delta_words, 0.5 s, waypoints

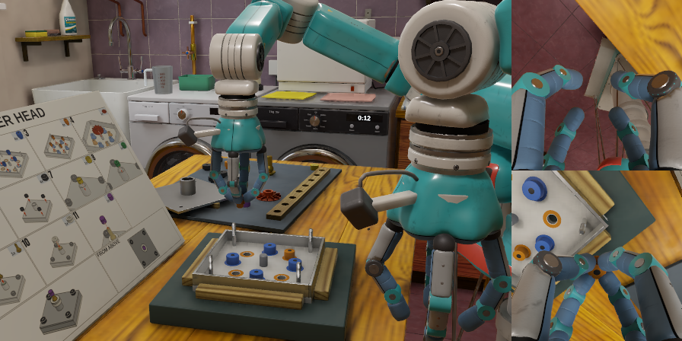R -28 268 814, 0 100 0, 20 0 98, 9, tips 0 -11 121, 11 0 122, 0 12 121, -12 0 122. L 146 237 404, -1 100 0, -96 -1 27, 38, tips 0 25 123, 25 0 123, 0 -26 123, -25 0 123. Base. Camera 383, 0 27 96, 100 1 0

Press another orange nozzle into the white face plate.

R right 13 down 32 near 58 cw 2 close 9t500519487i470500477m500471478r530500477 L right 0 open 1t500500500i501500500m500500500r499500500 B500500500
